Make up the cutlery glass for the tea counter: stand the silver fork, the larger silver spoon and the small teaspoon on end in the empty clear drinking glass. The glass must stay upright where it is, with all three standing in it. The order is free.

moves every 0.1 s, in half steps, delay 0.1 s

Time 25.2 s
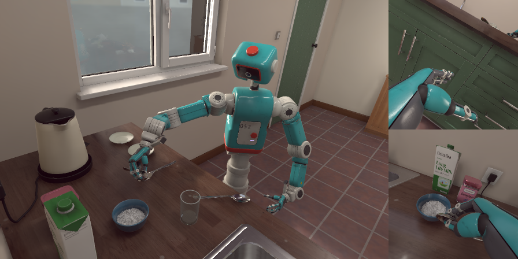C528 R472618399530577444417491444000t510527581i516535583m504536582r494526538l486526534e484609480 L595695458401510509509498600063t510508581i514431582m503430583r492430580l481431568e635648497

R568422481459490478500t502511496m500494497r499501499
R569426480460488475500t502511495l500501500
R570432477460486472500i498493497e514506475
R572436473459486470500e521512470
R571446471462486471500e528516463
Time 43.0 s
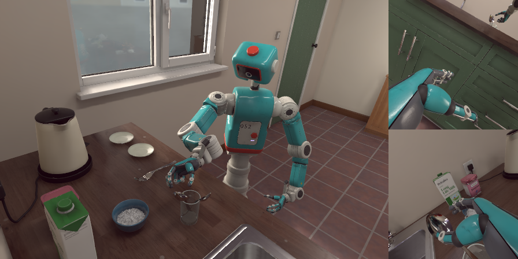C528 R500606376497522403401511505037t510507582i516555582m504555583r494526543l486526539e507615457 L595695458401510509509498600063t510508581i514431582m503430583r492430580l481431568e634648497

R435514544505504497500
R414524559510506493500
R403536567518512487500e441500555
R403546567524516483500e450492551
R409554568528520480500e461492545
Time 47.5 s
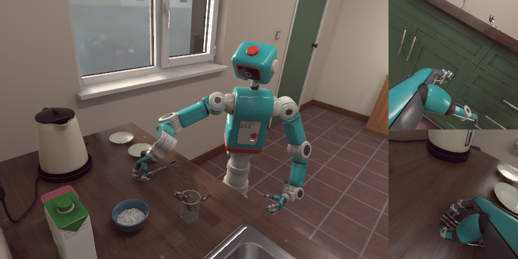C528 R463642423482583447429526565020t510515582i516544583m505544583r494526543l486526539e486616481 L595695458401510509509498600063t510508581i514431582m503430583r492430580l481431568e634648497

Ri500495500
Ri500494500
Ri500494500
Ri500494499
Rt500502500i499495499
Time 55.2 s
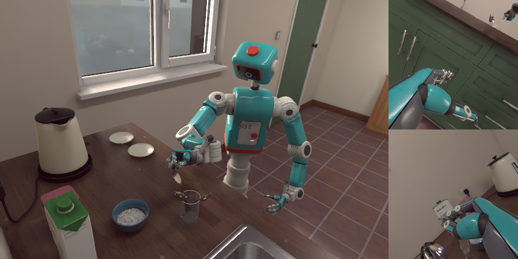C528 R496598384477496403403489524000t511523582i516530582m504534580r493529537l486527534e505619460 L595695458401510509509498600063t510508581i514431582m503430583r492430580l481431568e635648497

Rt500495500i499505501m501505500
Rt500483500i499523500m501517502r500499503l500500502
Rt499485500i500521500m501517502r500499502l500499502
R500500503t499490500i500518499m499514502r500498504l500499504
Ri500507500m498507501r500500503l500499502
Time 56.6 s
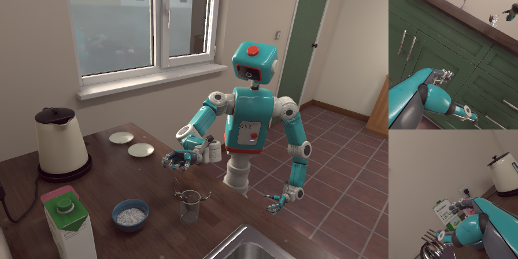C528 R496598384477496403403489524038t510507582i516555583m505555583r494526544l486526539e505619460 L595695458401510509509498600063t510508581i514431582m503430583r492430580l481431568e635648497

R506484533
R505472555e469498522
R505460575e461494528
R500450586e459490532
R495446585e462484530
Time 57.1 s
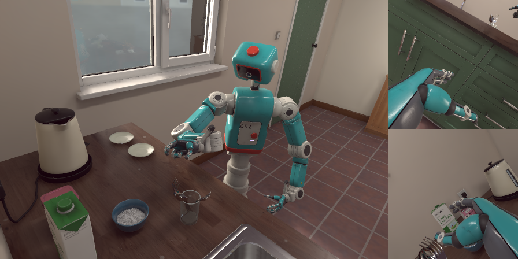C528 R497593394477496403403489524043t510504582i516557583m505557583r494526544l486526539e499619465 L595695458401510509509498600063t510508581i514431582m503430583r492430580l481431568e635648497

R492448572
R492454557
R492468540
R494480526
R498490514
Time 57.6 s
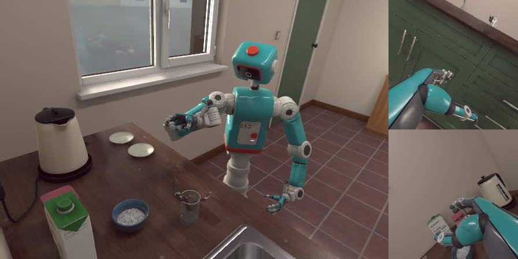C528 R495581411477496403403489523043t510504582i516557583m505557583r494526544l486526539e491615471 L595695458401510509509498600063t510508581i514431582m503430583r492430580l481431568e635648497

hold
hold
hold
hold
hold
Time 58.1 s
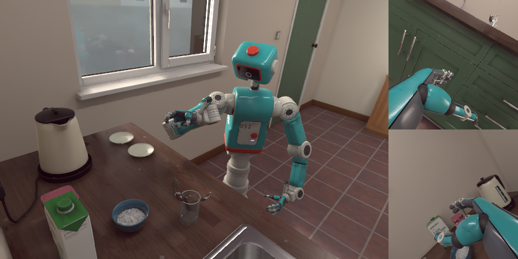C528 R495580412477496403403489524043t510504582i516557583m505557583r494526544l486526539e491615472 L595695458401510509509498600063t510508581i514431582m503430583r492430580l481431568e635648497

hold
hold
hold
hold
hold
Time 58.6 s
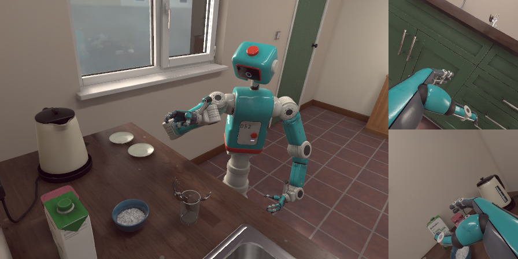C528 R495580412477496403403489524043t510504582i516557583m505557583r494526544l486526539e491615472 L595695458401510509509498600063t510508581i514431582m503430583r492430580l481431568e635648497

done
